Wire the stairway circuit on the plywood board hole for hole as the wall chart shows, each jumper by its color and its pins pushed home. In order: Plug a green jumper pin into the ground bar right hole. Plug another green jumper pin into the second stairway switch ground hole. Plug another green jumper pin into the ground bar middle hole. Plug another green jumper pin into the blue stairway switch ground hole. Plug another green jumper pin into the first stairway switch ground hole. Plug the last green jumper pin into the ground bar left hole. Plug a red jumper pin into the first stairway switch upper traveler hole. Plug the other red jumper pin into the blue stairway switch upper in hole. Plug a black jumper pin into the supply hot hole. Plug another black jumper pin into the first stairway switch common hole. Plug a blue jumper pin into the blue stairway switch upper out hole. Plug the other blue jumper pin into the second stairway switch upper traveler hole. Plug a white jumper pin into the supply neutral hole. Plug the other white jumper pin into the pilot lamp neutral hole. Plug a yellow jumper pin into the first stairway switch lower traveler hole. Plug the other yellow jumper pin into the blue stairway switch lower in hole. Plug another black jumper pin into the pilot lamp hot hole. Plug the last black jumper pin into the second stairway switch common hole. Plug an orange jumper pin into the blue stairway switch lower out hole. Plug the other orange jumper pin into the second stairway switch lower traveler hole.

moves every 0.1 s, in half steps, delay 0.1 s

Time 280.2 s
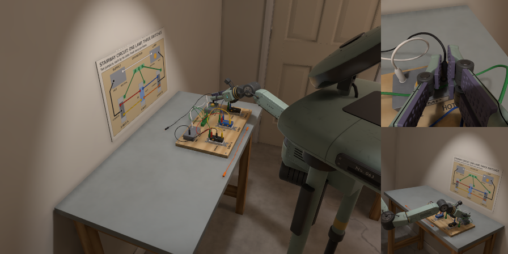C533 R531689611430545556562499578008e630688511

R502520499
R502524499
R502526499
R500528500496500498500
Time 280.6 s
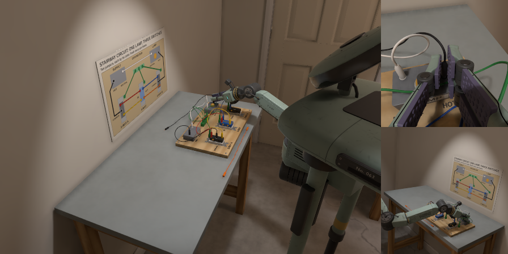C533 R532690611430544556562499578008e630689510

hold
hold
hold
hold
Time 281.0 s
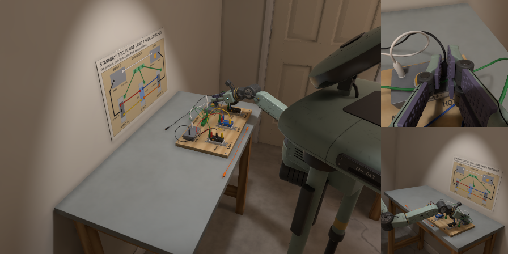C533 R532691611430544556562499578008e630689510

hold
hold
hold
hold
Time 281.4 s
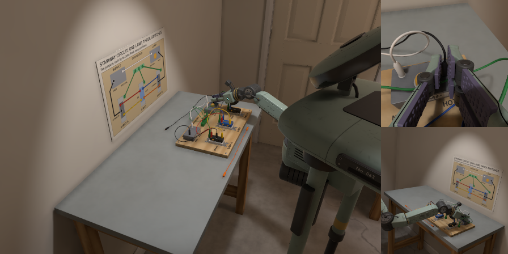C533 R532691611430544556562499578008e630689510

hold
hold
hold
hold
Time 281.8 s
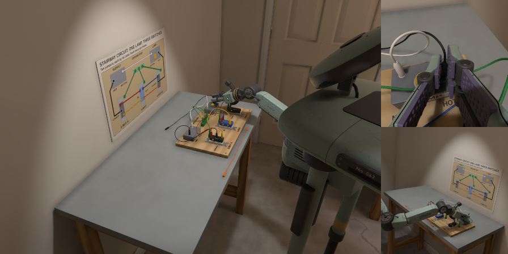C533 R532691611430544556562499578008e630689510

R500510500
R500502500496500498506
R500500500
hold
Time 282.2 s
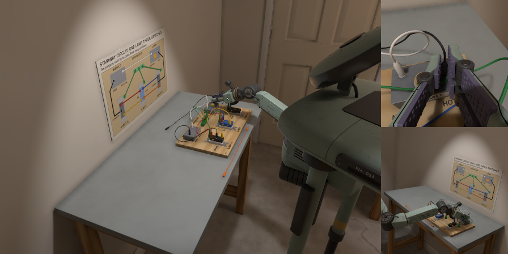C533 R532691611430545555562500578012e630689510

hold
hold
R505498496
R509494493
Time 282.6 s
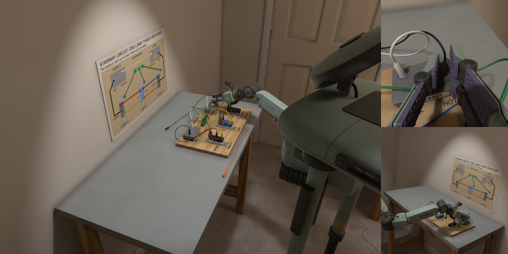C533 R532691611430546555562500578014e631688510

R520488487
R525484480
R524486481
R516488485
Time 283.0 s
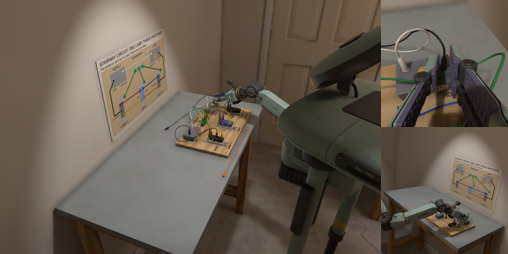C533 R536688608430545556563500578014e635688508

R519484485
R525476480
R525462480
R519450482
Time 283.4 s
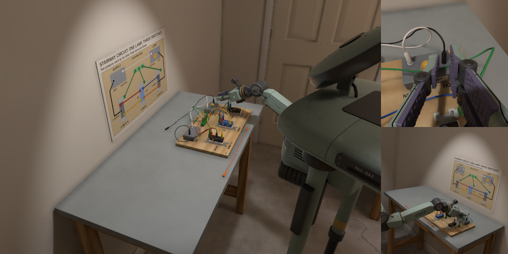C533 R541684604430546556563500578014e639687505

R511440491
R506438495
R503450498
R502466499
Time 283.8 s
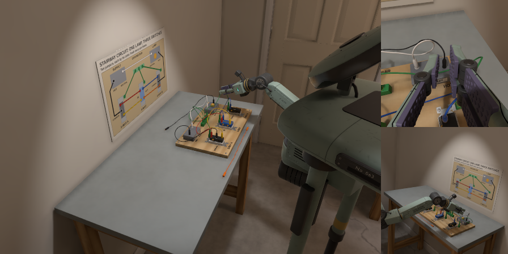C533 R543672602430546556562500578014e640680506

R500484500
hold
R500500500
hold
B500499500
B503495500
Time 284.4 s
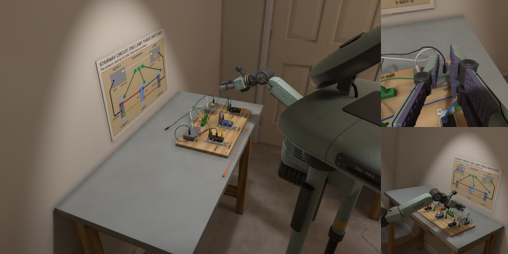C533 R543669602430546555562500578014e640679506

B508488500
B514480500
B519472500
B523465499
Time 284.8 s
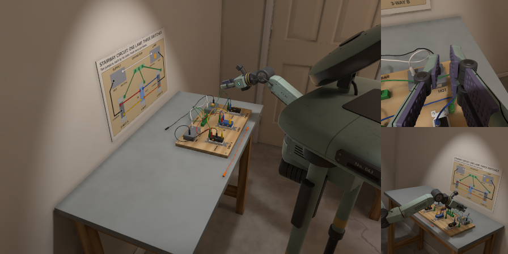C533 R545668608430546556562500578014e643679515

B525462499
B525461500
B524463500
B522466500
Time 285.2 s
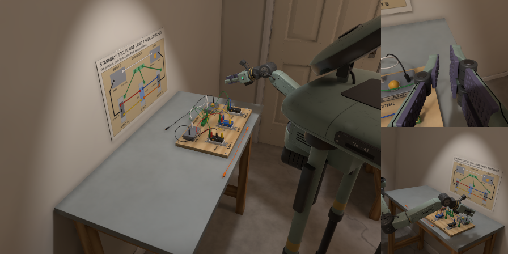C533 R553669626430546555562500578014e651679533

B519472500
B514479500
B508487500
hold
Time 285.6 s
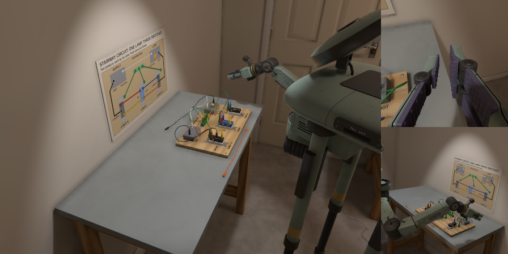C533 R558669639430546555562500578014e655679543

hold
hold
hold
hold
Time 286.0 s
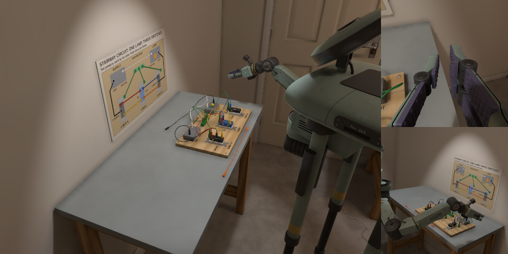C533 R558668639430546555562500578014e655679543

hold
hold
R492498493499504498503
R483494485496508495500
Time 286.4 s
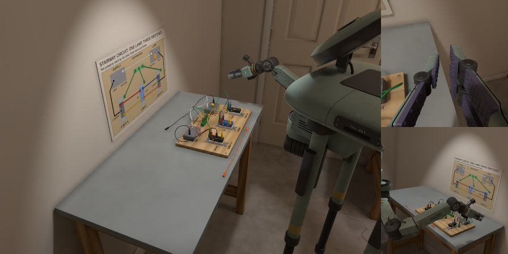C533 R557669639431546556563500577014e655678543

R466488473494514492500
R453486463489520489500
R440488453484526487500
R434488445483530485500
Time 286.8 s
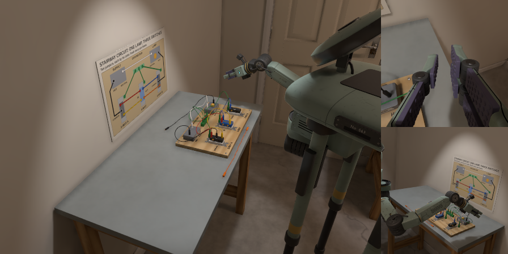C533 R548666632443555561573501568017e652668547

R427490440483532485500
R426494439482532486500
R426498439480532488500
R427500440479532489500
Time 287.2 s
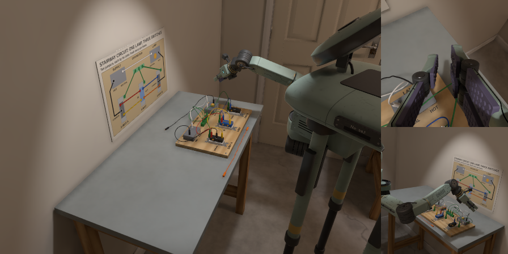C533 R533665619463568564587501550017e637653553

R426500439479532489500
R427502440479532489500
R427502440478532492500
R426502439477532493500
